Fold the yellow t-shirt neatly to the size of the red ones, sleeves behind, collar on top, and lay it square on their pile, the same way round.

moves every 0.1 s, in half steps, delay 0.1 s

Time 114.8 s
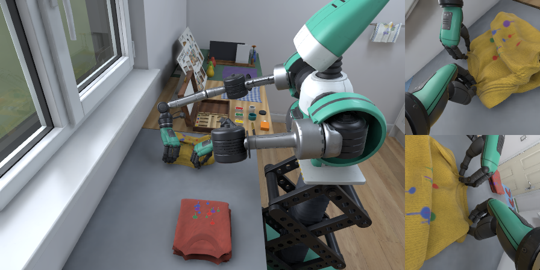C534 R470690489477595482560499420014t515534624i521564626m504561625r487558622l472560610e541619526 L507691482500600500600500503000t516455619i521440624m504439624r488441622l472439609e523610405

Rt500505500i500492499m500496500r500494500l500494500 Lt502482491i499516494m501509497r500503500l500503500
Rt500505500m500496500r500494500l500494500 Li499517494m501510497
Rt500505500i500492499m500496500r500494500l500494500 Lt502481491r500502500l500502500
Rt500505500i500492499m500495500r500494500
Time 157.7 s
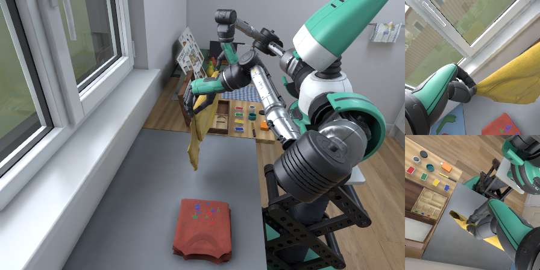C534 R523602524450586514582551477000t514536624i521548625m508550626r488547622l472549609e577581572 L500598431472596505593528477000t515456621i516442626m505443626r488450622l472448609e550573340

R500488510502490506500e515490504 L520498498503496501500
R501494509502492506500 L519500499503496501500
R500494507501492504500 L516498499
L509498499500498500500
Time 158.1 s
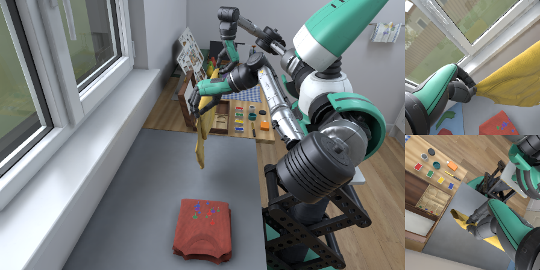C534 R523600526446583511582555483000t514536624i521548625m508550626r488547622l472549609e580580573 L504598431472596506594529480000t515456621i516442626m505443626r488450622l472448609e551573339

hold
hold
L500500500
hold
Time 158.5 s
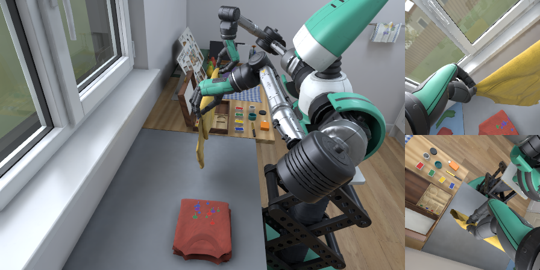C534 R523600526446583511582555483000t514536624i521548625m508550626r488547622l472549609e580580573 L504598431472596506594529480000t515456621i516442626m505443626r488450622l472448609e551573339

hold
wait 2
R500498500
hold
hold
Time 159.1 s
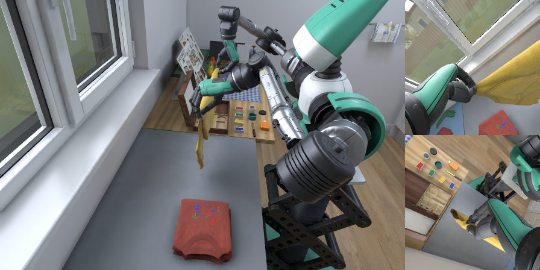C534 R523600526446583511582555483000t514536624i521548625m508550626r488547622l472549609e580580573 L504598431472596505594529480000t515456621i516442626m505443626r488450622l472448609e550573339

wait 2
R415524515501498502500 L416528519501498502500
R334556527e423492463 L334564537e435522550
R304612533501498497500e414504453 L303620539501498502500e426540558
R330648532501500497500e423524456 L329654531e439556552
